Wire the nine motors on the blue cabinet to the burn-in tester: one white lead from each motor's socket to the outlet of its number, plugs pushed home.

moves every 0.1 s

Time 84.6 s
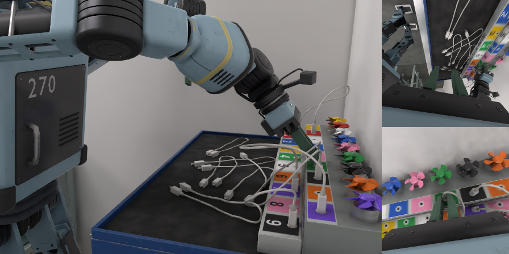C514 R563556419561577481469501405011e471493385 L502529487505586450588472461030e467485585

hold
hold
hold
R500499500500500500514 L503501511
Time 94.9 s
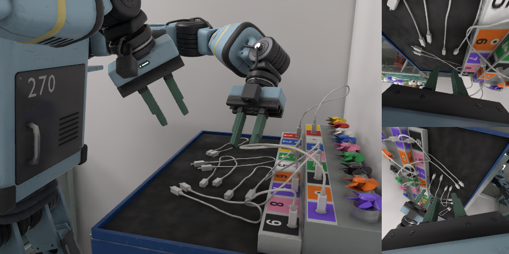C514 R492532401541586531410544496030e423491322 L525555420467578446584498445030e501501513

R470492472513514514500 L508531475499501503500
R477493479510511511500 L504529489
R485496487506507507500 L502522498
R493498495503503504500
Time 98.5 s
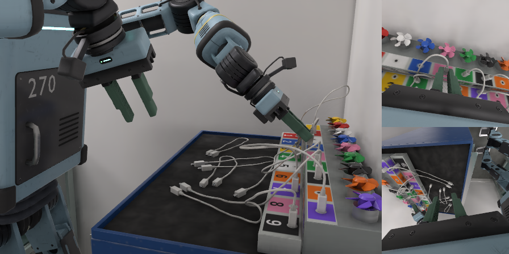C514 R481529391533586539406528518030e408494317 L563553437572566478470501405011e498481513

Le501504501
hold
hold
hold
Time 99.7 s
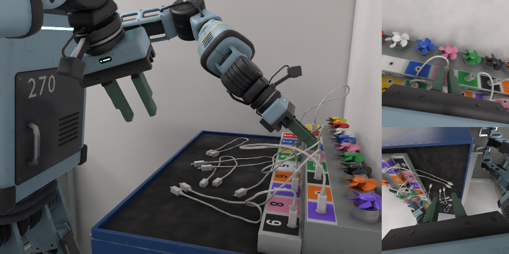C514 R481528391533586539406528518030e408493317 L567557436573565478471501404011e499486511

L500510500
L500511500500500501500
hold
L500508500
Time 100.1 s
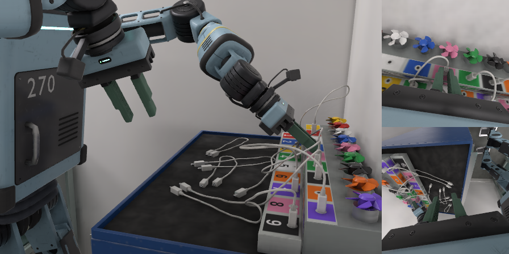C514 R481529391533586539406528518030e408494317 L567558436573565478471501404011e499487511

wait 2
L500503500
L500500500
L500499499
hold
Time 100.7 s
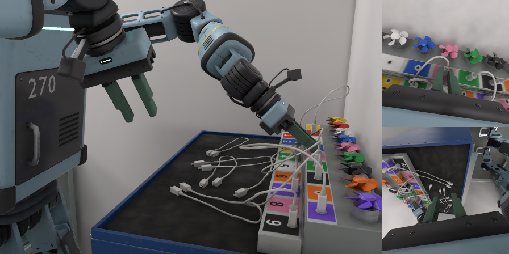C514 R481529391533586539406528518030e408494317 L567558436572566478471501404011e499487511

hold
hold
R497500489 L500499500500500500514
R494500479 L498498500500500500507
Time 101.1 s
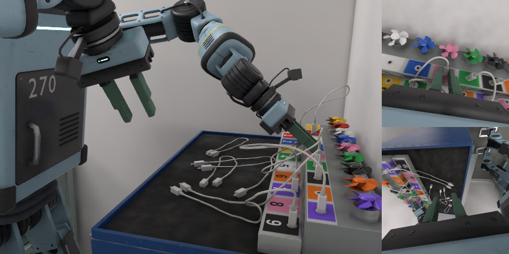C514 R480528388533586539406528518030e407494316 L567558436572566478471501404020e499487511

R493501477 L490491502
R494501481 L480483505
R496500490 L475470508
L472466507498499503512
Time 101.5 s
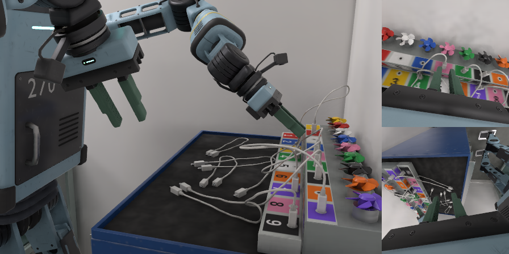C514 R478528381533586539406528518030e399496315 L558548438572566478471500404018e498480516

L472478499491495516500
R501501500 L473495490483490530500
L475507484481487537500
L476513482482485538500
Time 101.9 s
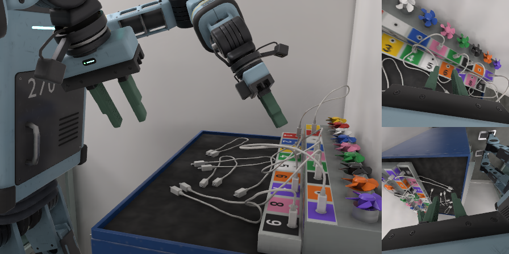C514 R478529382533586539406528518030e399496315 L546546434542586470493470405030e498478521

L476514481484484539500
L476513482487484540500
L475513482490484540500
L475512482492483540500
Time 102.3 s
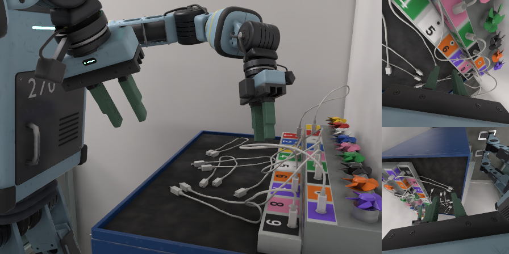C514 R478529382533586539406528518030e399496315 L535552426497591460538464415030e500491517

L475512482495483541500
L476514484497485541500
L480519486499488535500
L485525489501491527500
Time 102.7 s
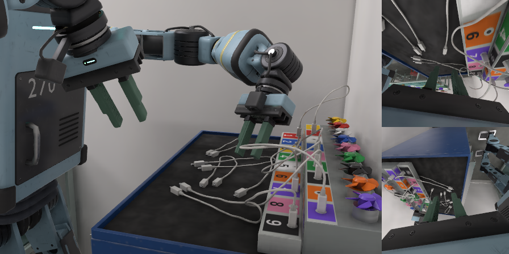C514 R478529382533586539406528518030e399496315 L526559419458577452569493428030e500505506

L491526493501495516500
L497523498
L500513500
L500505501
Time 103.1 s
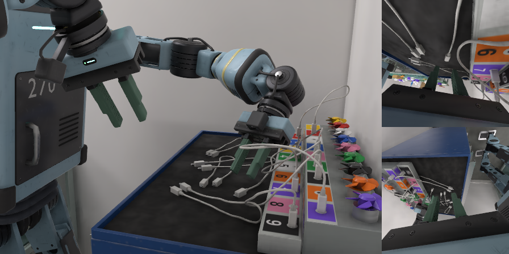C514 R478528382533586539406528518030e399496315 L524566418452573452571500430030e498513500

hold
hold
L501512500502500498496
L501522500504499497500
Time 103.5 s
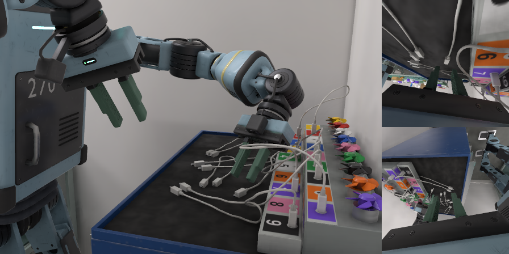C514 R478529382533586539406528518030e399496315 L524570418454575453571500430026e498513500

L500524500
L500518500502500499500
L500511500
L500503500
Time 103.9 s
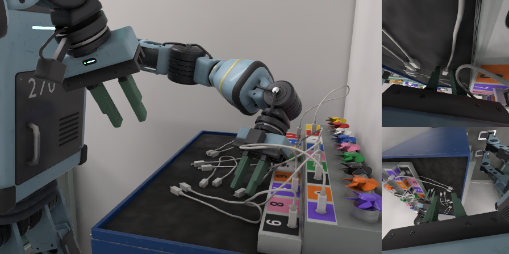C514 R478528382533586539406528518030e399496315 L524576418455577455571501430026e497516497

L500502500500500500474
hold
hold
hold
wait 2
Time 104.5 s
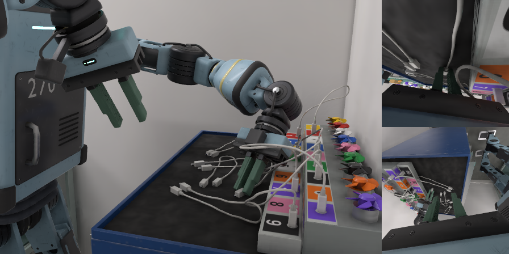C514 R478529382533586539406528518030e399496315 L524576418455577455571501430011e496517497

L499488500e503489504
L500474498500501498500e505480508
L504462493498504488500e505471511
L506460488496509479500e504467511
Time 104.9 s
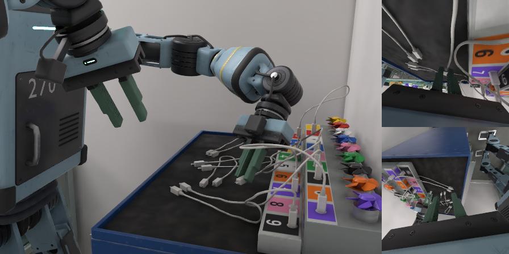C514 R478529382533586539406528518030e399496315 L525567417459580455569495428011e498509500

L509459483495513471500
L511463481497515467500
L513462479499517464500
L514464478501518462500
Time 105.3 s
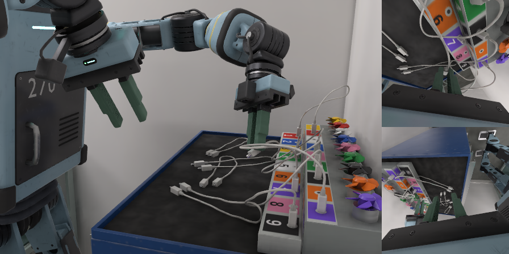C514 R478529382533586539406528518030e399496315 L530549409491589456541463416011e498493501

L514469478503519461500
L514472477505519461500
L514478477509519461500
L514483477512518460500
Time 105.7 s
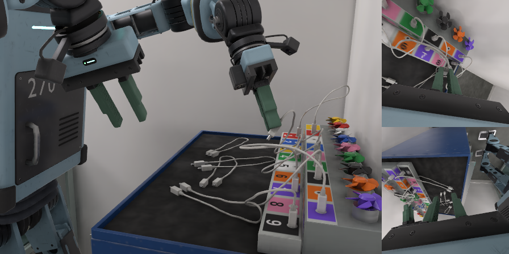C514 R478529382533586539406528518030e399496315 L535538400526587459496458409011e494480494

L514488477514517460500e480478468
L513496479515515463500
L510517484513510472500e489508472
L506540491508505484500e502532483
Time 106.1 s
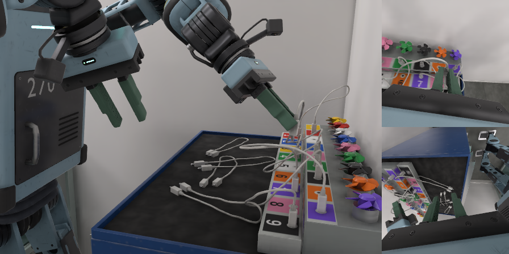C514 R478529381533586539406528518030e399495315 L541537390564568464456495410011e486476481

L504550496503502493500e508542493
L503546500501500497500e508542499
L500539501e506534499
L499528500e502522498
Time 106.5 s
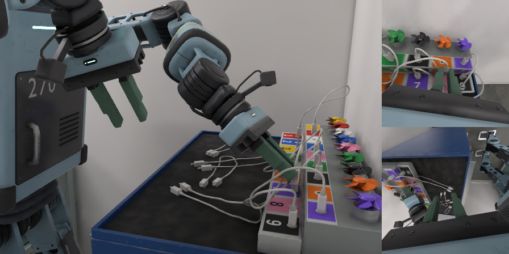C514 R478529382533586539406528518030e399496315 L542557389568564465454501411011e490493479

L500514500
hold
hold
hold
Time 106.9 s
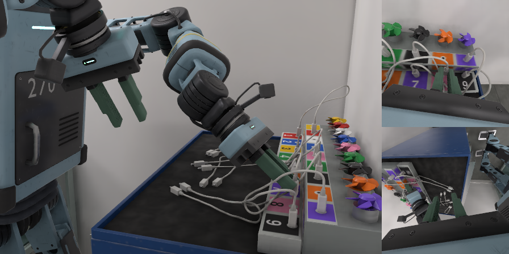C514 R478529382533586539406528518030e399496315 L542560389568564465454501411011e490496478

L501503501
L502506503500500501500
L502506503
L501505501
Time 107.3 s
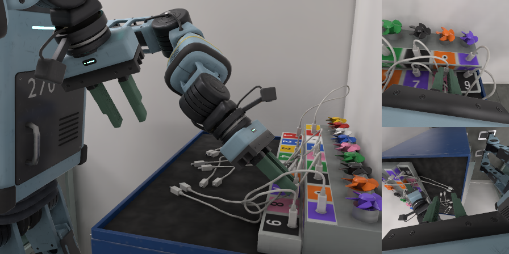C514 R478529382533586539406528518030e399496315 L542562390568565465454500411011e490497479

L500506500
L500508500
L500509500
L500510500
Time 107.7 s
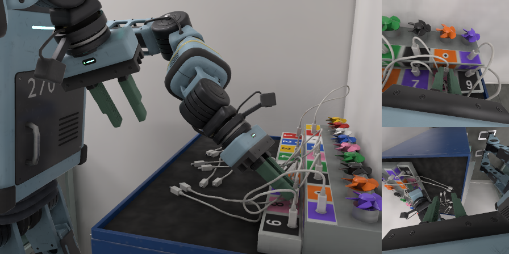C514 R478528382533586539406528518030e399496315 L542565390568564465454500411011e490498478

L500511500
L500512500
L500510500
hold
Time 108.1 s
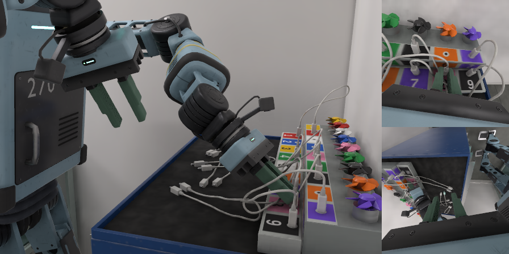C514 R478529382533586539406528518030e399496315 L542566390569564465454500411011e490499478

hold
L500510500
L500512500
hold
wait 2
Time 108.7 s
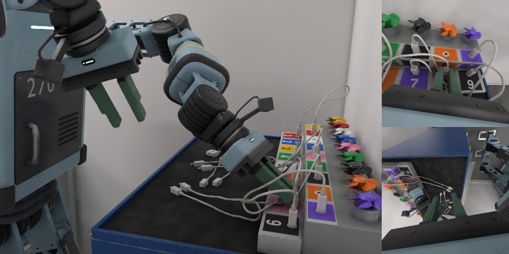C514 R477529382533586539406528518030e399496315 L542566390569563465454500411011e490500478

L500506500
L500500500
L500499500
hold
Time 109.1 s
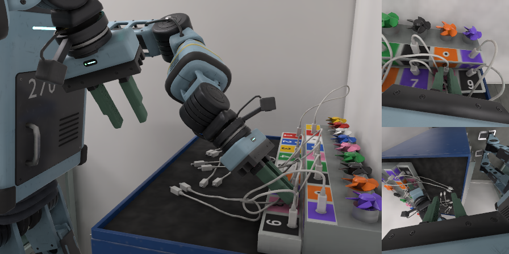C514 R478529381533586539406528518030e399496315 L543566390568565465454500411011e490499478

hold
hold
L500499501500500500514
L500499501500500500507
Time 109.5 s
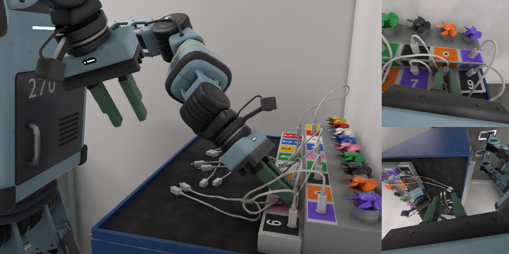C514 R478528381533586539406528518030e399496315 L543566390568565465454500411011e490499478

hold
hold
L498501501
L490492505
